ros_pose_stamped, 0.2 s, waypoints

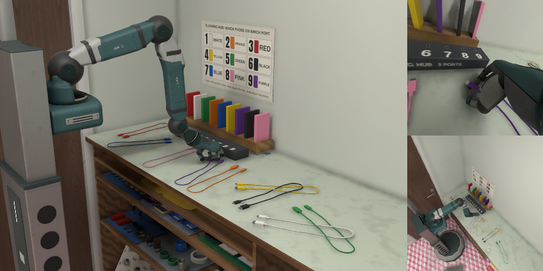R 588 -85 -3, 27 28 -92, 78 -63 3, 4, tips 18 33 106, 18 61 108, 6 44 65. Base. Camera -549 -1573 732, 56 76 -32, 80 -60 -1
pose: {position: {x: 0.5880, y: -0.0852, z: -0.0033}, orientation: {x: -0.883, y: -0.425, z: -0.185, w: 0.072}}
gripper: {position: 0.0044}
thumb: {thumb_x: 0.0179, thumb_y: 0.0327, thumb_z: 0.1057}
index: {index_x: 0.0180, index_y: 0.0606, index_z: 0.1076}
middle: {middle_x: 0.0063, middle_y: 0.0436, middle_z: 0.0649}
base: {forward: 0.0000, left: 0.0000, turn_left: 0.000}

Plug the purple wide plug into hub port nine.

pose: {position: {x: 0.5875, y: -0.0859, z: 0.0006}, orientation: {x: -0.883, y: -0.425, z: -0.186, w: 0.072}}
gripper: {position: 0.0012}
thumb: {thumb_x: 0.0179, thumb_y: 0.0337, thumb_z: 0.1057}
index: {index_x: 0.0190, index_y: 0.0566, index_z: 0.1066}
middle: {middle_x: 0.0063, middle_y: 0.0446, middle_z: 0.0643}
